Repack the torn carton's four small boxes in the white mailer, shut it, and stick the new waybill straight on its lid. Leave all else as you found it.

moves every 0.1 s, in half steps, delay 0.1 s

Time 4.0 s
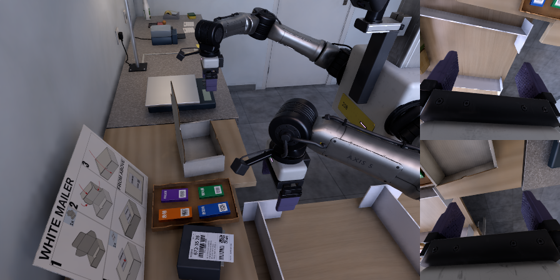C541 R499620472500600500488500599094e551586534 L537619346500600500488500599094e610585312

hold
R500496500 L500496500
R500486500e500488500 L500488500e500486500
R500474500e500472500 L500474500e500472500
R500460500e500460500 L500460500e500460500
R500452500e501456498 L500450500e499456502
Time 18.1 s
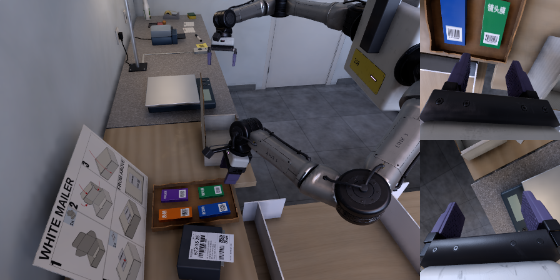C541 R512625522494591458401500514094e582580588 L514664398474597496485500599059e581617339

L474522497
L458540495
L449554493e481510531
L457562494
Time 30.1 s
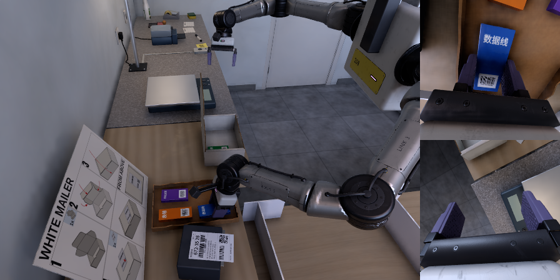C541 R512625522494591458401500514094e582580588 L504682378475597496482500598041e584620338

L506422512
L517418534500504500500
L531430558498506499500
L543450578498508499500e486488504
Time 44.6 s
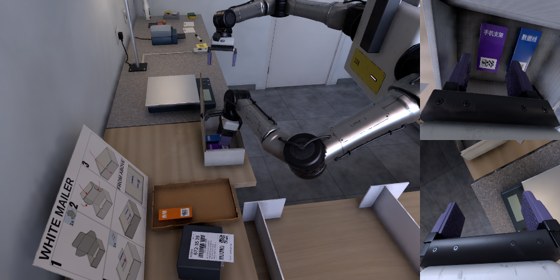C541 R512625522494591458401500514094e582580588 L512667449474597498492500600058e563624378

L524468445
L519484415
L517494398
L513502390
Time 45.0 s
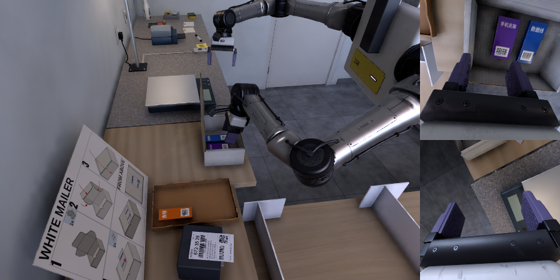C541 R512625522494591458401500514094e582580588 L517658439474597498492500600058e565621367

L509504389
L496504389e543478417
L483506389
L467506394
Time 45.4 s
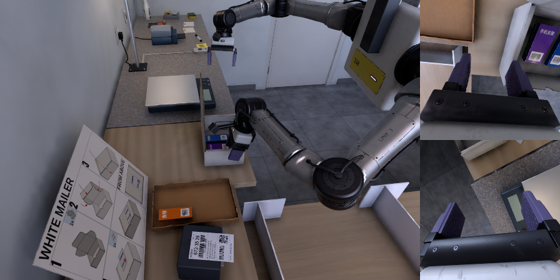C541 R512625522494591458401500514094e582580588 L518659417474597498492500600058e574618348

L453508401500498500497
L438510410
L427510419500496500500
L420510424
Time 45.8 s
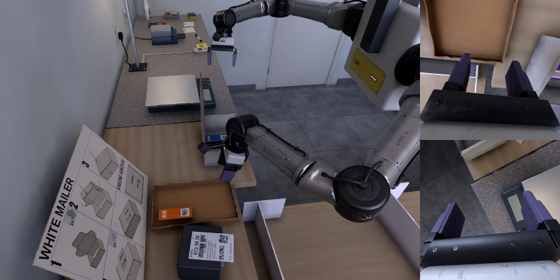C541 R512625522494591458401500514094e582580588 L509661396475597498492500600058e579615340

L419510428499498502500
L426510436499498502500
L434508445
L448506459e477488520
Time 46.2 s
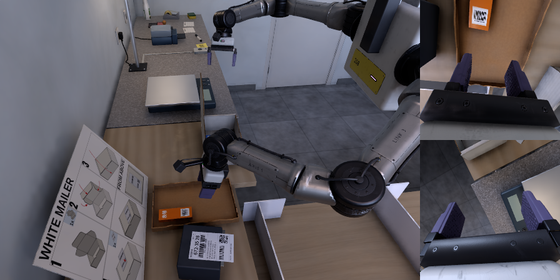C541 R512625522494591458401500514094e582580588 L493663381475597498490500599055e576613342

L466504473
L483502486
hold
hold
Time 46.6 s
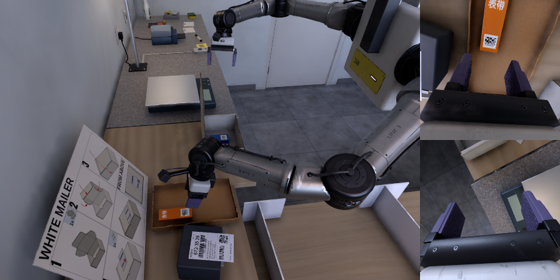C541 R512625522494591458401500514094e582580588 L485664375474597498489500599055e572611345

hold
L490510500
L476524499
L458542498500498500500
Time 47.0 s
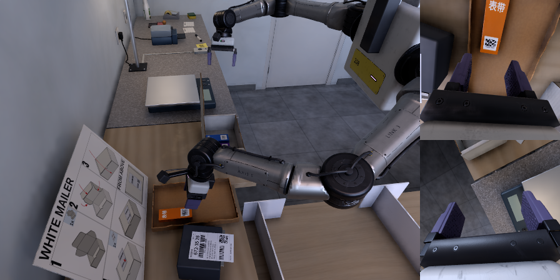C541 R512625521494591458401500514094e582580588 L484665374474597498490500599055e572611346

L447554496
L454560497
L471558498
L487552497
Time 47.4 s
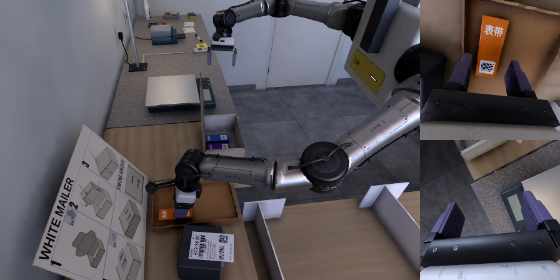C541 R512625522494591458401500514094e582580588 L475676374475597498489500599055e566614358

L494542498
L497524500
hold
hold
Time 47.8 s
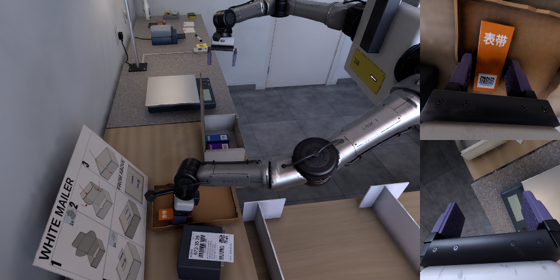C541 R512625522494591458401500514094e582580588 L474683374474597497489500599055e564617365

L501500498500500500477
hold
L500500500
hold
hold
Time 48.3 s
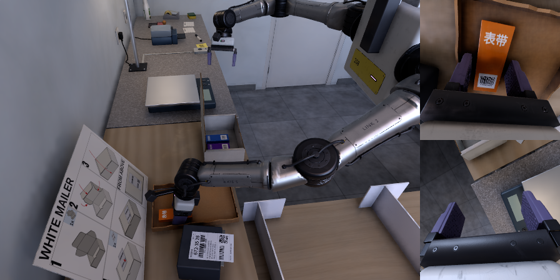C541 R512625522494591458401500514094e582580588 L474683374474597497489500599055e564617365

hold
hold
hold
hold
L500500500500500500490
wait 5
L500486500
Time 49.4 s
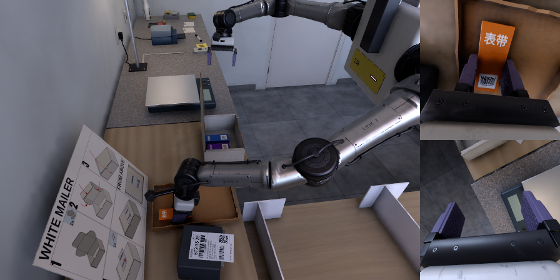C541 R512625522494591458401500514094e582580588 L474683374474597497489500599039e564617365

L500468500
L503442502
L512426507
L531424519e520474439
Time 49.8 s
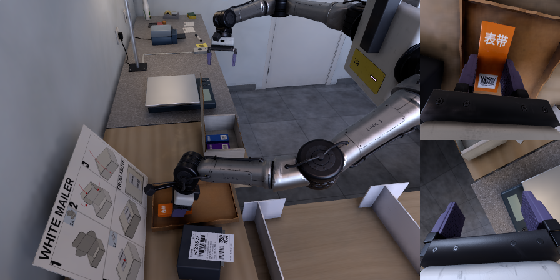C541 R512625522494591458401500514094e582580588 L474675374474597497489500599039e564615361

L549434534
L571456549500502500500
L585476560
L594488565501504498500
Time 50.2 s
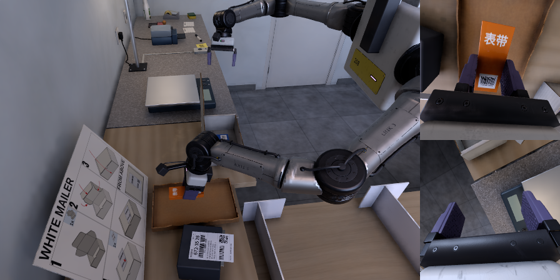C541 R512625522494591458401500514094e582580588 L485663382473596497489500599039e570611349

L593490566
L591490569
L588492575500502497500
L578492585e501510506
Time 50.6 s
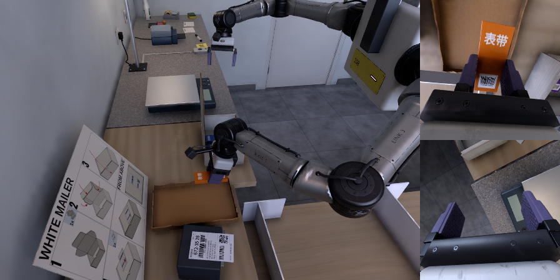C541 R512625522494591458401500514094e582580588 L504660395474596498491500600039e577614342

L563494594500502500500e486512524
L543496603500502500500e474518546
L529498612e465522564
L509500614e457518580
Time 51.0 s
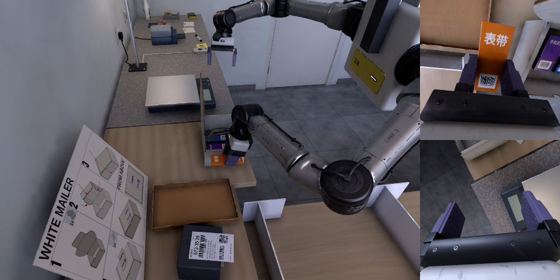C541 R512625521494591458401500514094e582580588 L516659414474597498492500600039e575617346

L496500614e455514589
L487502612e457512596
L484504613e460510599
L483502614e465504602
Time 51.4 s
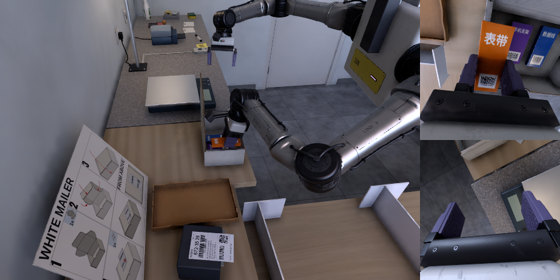C541 R512625522494591458401500514094e582580588 L515660437474597498492500600039e566620364

L483500612e469500603
L485502603e477498597
L488504590e483496586
L491500567
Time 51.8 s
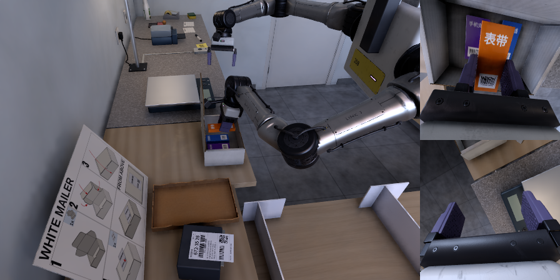C541 R512625522494591458401500514094e582580588 L512660462475597497492501600039e559620389

L492498545
L497500520
L499500507
hold
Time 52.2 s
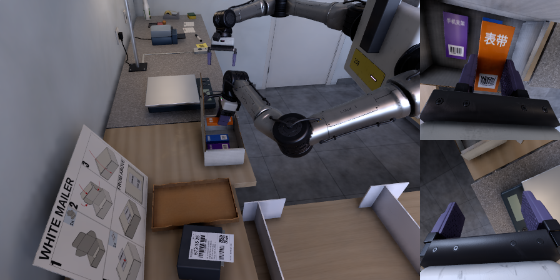C541 R512625522494591458401500514094e582580588 L511660468474597498492500600039e559620395

hold
L497514500
L494530498
L491548498
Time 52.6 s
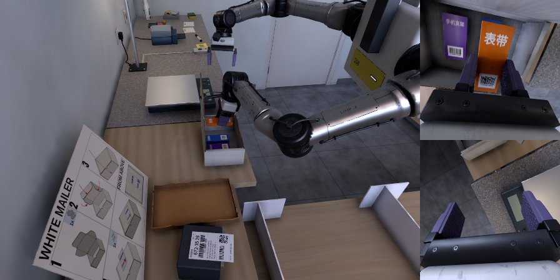C541 R512625522494591458401500514094e582580588 L511662468474597498492500600039e559620395

L490556500
L493560499
L496556499
L498546499
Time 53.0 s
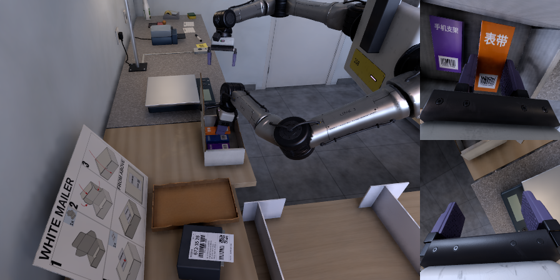C541 R512625522494591458401500514094e582580588 L509675467474597498492500600039e562625398

L498538499500500500513
L500522500
hold
hold
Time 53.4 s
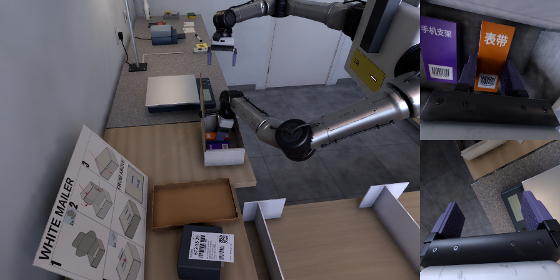C541 R512625522494591458401500514094e582580588 L509680467474597498492500600039e563627399

hold
hold
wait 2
L500486500
L500468500
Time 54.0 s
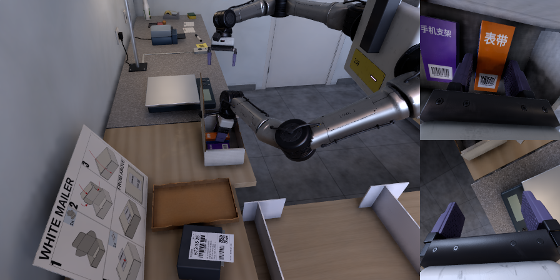C541 R512625522494591458401500514094e582580588 L509680467474597498492500600052e563627399

L503442500e486474486
L508426499e482468481
L518420496
L526428490500502500500
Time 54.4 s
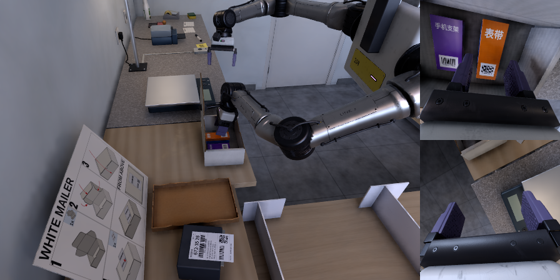C541 R512625522494591458401500514094e582580588 L510667467474597498492500600052e560622395

L528440468502514501500
L521452445502528504500
L513460419501540506500
L510464403501546506500
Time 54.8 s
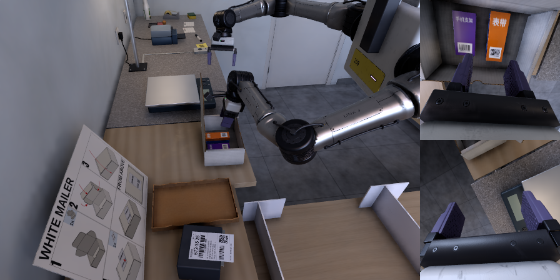C541 R512625522494591458401500514094e582580588 L515656462472596501502499600052e559620386

L509466395503548505500e525470375
L511466393503550505500
L509464395502550507500
L508464397502550507500
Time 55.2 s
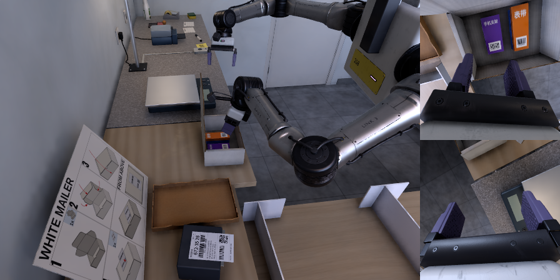C541 R512625522494591458401500514094e582580588 L517649441471595512535498594052e564614361

L501466399502550507500
R498500499500500500494 L492466404503552505496
R490502490503498500500 L481468421511554509500
R478502480507494501480 L471472436520556513491
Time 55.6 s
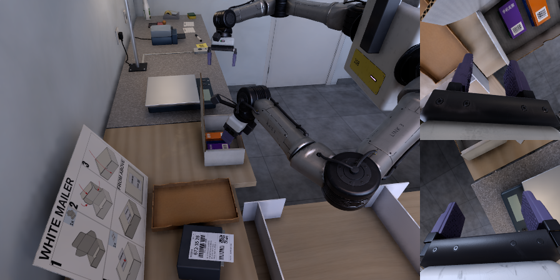C541 R512625521494591458401500514094e582580588 L517642420473593525566499575052e574607341

R461504462511488499500 L461476449527558514500
R445504446516486500473 L452476457530558514486
R432506431518482499500e420484408 L446476465529558515500
R428508427520480501474e418484394 L448478469529556515500
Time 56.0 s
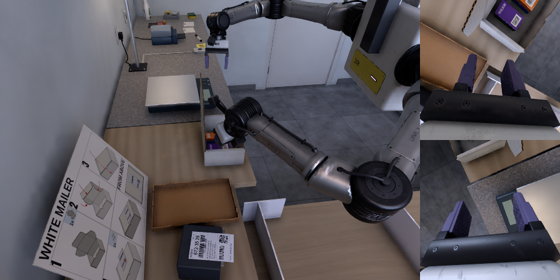C541 R503626513498594466400500506061e568578574 L508636408482583553592496538038e580606334

R434512432520480501500 L458488479524546511500
R445516444520484501489 L465496490518534509500
R465524464 L470508499508518506500
R481528482504496501500 L472512503503506502497
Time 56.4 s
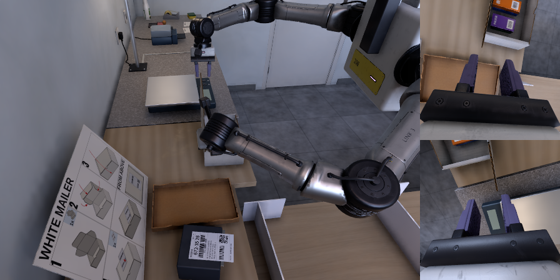C541 R492628501502597477400500494036e558578558 L500633405493573568599499511038e577608338

R494522498 L483510505500500500497
L495506503500500500497
hold
L500500500
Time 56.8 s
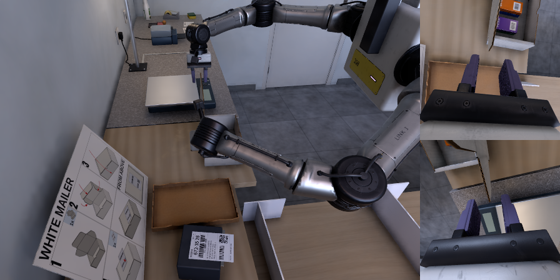C541 R489632499502598479400500492036e556580553 L496635405495572570600500508035e574609341

hold
hold
R500508497 L498506506
R501520496 L497514513
R501536493500502500500 L497526526
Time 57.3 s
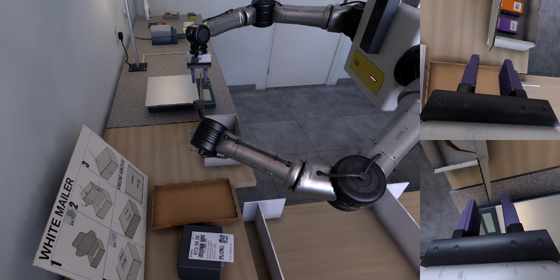C541 R489633499502598479400500492036e556580553 L496636406494572570600500508035e574609342

R502546491500502500492 L498534532500500500494
R503550490 L497538536e491512521
R502548491500500500490 L497536533499500502491
R501538493 L496526528
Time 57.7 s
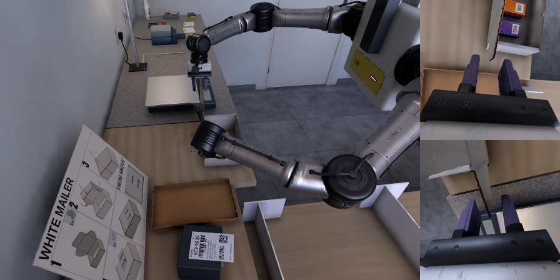C541 R489642497502598479400500493036e556584552 L496643412495572569600500508029e572612345

R501528493 L499520520
R500514497 L500510510
hold
hold
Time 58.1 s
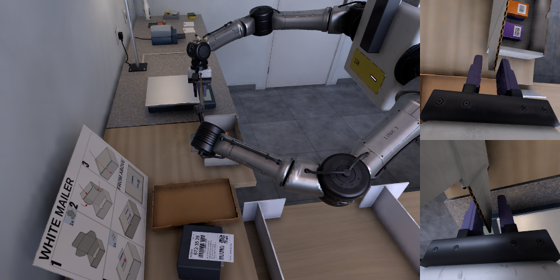C541 R489647496502598479400500493026e555588550 L495646416494572569600501508026e572613348

R500500500500500500474 L500500500500500500474
hold
hold
hold
hold
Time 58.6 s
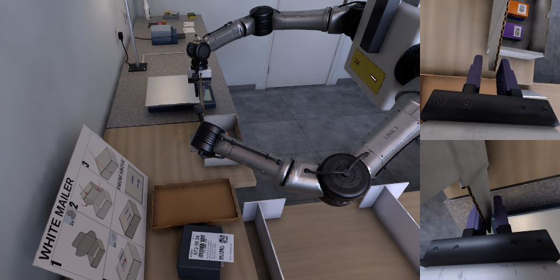C541 R489647496501598479400500493011e555588550 L495646416494572569600501508022e572613348

hold
hold
hold
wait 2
R506500499500510500500 L504500501500490500500
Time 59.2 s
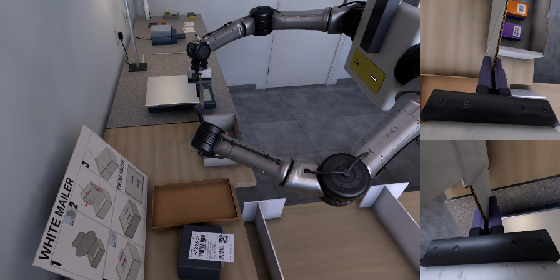C541 R489647496502598479400500493003e555588550 L495646416494572569600500508002e572613348

R510500500500522500500 L512500502500478500500
R516500500500532500500e508488522 L520500503500468500500
R517500498500538500500 L522500505500462500500
R521500496501544498500 L522500507500458500500
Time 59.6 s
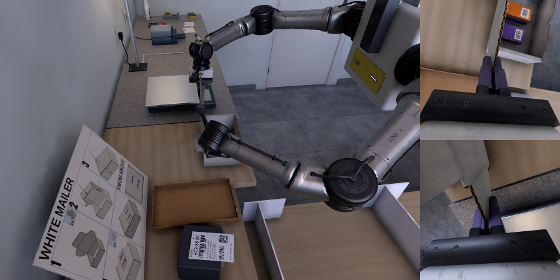C541 R492647496498598479400500509003e557586554 L498646416483572567597500524002e577614342

R522500495501548498500 L523500510500452500500
R523500493501552498500 L524500514498448499500
R523500490501556498500 L526500518500446497500
R524500486501558498500 L525502523501442498500
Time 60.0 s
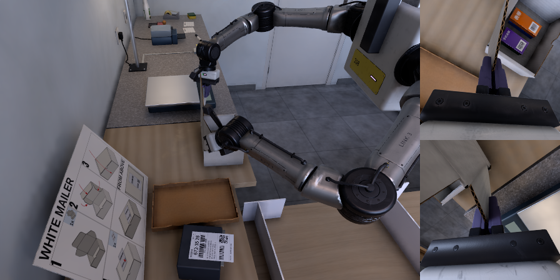C541 R495647495492598481408500538003e558585558 L502646418464572559585501552002e581614337

R524500483500560500500e500486503 L523502526500440500500
R522500479500564500500e495482493 L522502530500436500500
R519500477500566500500 L518502532500434500500
R517500475500566500500 L514502534502434501500
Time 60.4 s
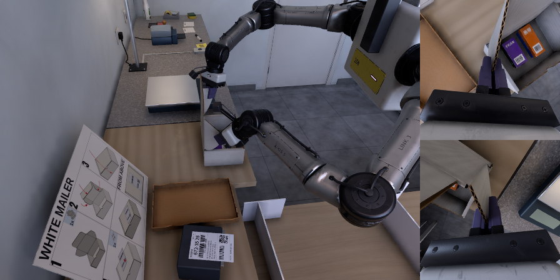C541 R500647492484598486432500574003e559582559 L507646423442572539556500583002e583620339

R516500474499564502500 L511502534500436503500
R514504476498556506500 L511506532501444508500
R515506478497548513500 L510508529500452513500
R516510482496538518500 L513514523500462516500e496534550
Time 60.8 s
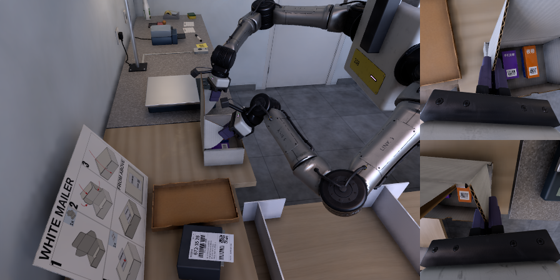C541 R503647486477597494471499596003e557582556 L510646429429570510514501599002e579630353

R516512487494528521500 L513516518499470520500
R515516491496518525500 L514520511500482526500
R517518495495510529500 L516522505499490530500
R518520499496504530500e509516515 L518524504498496532500
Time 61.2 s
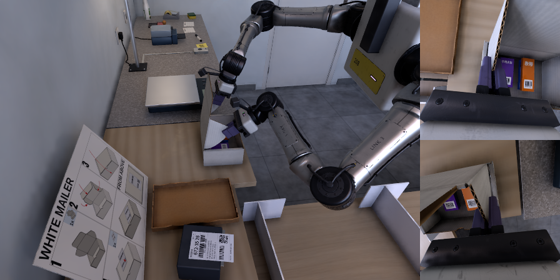C541 R506650484462592497493500600003e558585556 L513649433419558494492500600002e580637361

R517522501498500532500 L517526501496498530500
R514522501498500532500 L514526501496500530500
R514522501498500529500 L513526500498500529500
R513518500497500526500 L512524502497500526500e518514499
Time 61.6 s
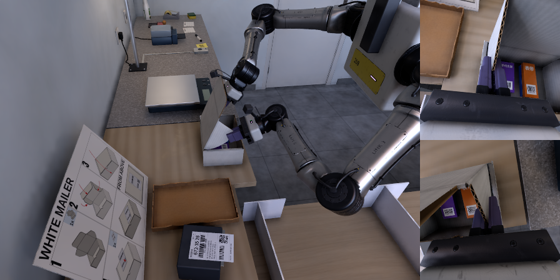C541 R510654484442581496494501600003e560589559 L516654433408538492491499600002e586643361

R510516500497500523500 L509522502497500523500
R506514499498500519500 L506518499498500519500
R504512501499500514500 L506516499498500516500
R503508500500500510500 L503510500
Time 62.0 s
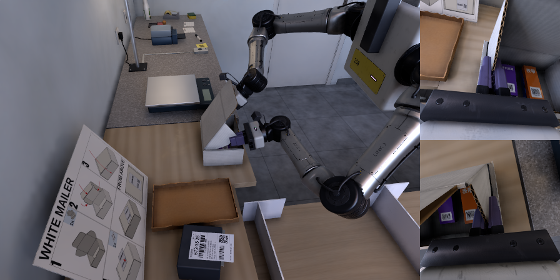C541 R512658484429570495494501600003e562596560 L518658434403522492491499600002e590645361

hold
hold
L500502500500500500500
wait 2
R500500500501500498522
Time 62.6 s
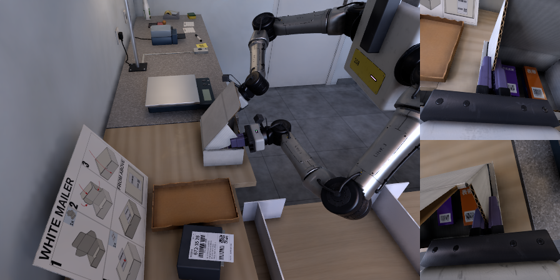C541 R512659484426567495494501600003e562598561 L518659434402517491491499600002e591646361

hold
hold
hold
hold
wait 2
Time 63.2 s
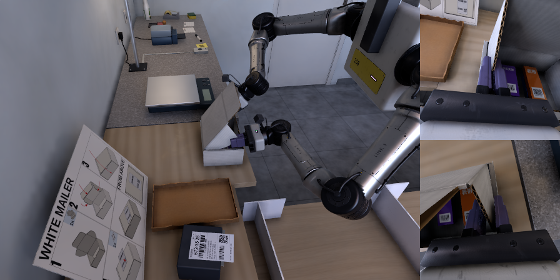C541 R512659484426567495494501600025e562598560 L518659434402517491491499600002e591646361

hold
R502498501
R512490502e499488504
R523480503
R537466504
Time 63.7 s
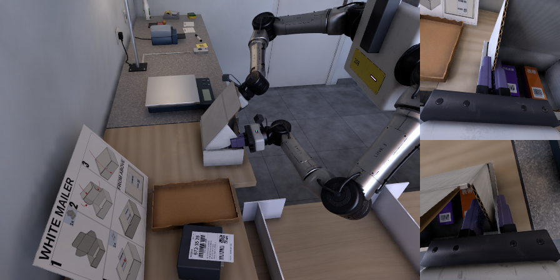C541 R513658484426567495494501600025e562597561 L518659434402517491491499600002e591646361

R545458508
R540454524
R528458542e524468550
R516458551501498498500e529462554
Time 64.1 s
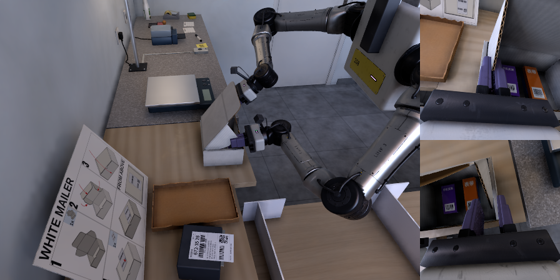C541 R521650486426567495494501600025e564593565 L518659434402517492491499600002e591646361

R510454546502492494511e530454549
R505452529508478483500
R503452512513462474523
R500446500518450468500
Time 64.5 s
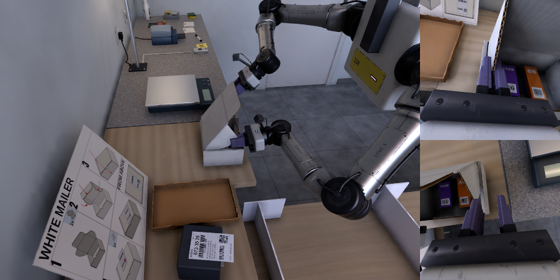C541 R524641495430571492487499599025e570584575 L518659434402517491491499600002e591646361

R499442494519446464532
R497438490520446462500
R497442488520446462524
R498450483519446464500
